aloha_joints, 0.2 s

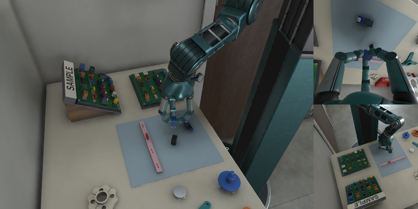R joints -52 -8 94 -26 -105 -49, 256 163 842, 5 16 -99, -17 97 15, 13, tips 0 -13 151, 14 8 152, -13 7 152. Torso joints 839. Base. Camera 274 686 1370, 5 -74 -67, -100 -6 0
[-0.908, -0.135, 1.648, -0.457, -1.833, -0.855, 0.08, 0.000, -0.013, 0.151, 0.014, 0.008, 0.152, -0.013, 0.007, 0.152, 0.839, 0.000, 0.000, 0.000]

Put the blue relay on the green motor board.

[-0.714, -0.127, 1.634, -0.532, -1.767, -0.980, 0.00, 0.000, -0.002, 0.145, -0.006, -0.003, 0.140, 0.007, -0.004, 0.140, 0.839, 0.000, 0.000, 0.000]
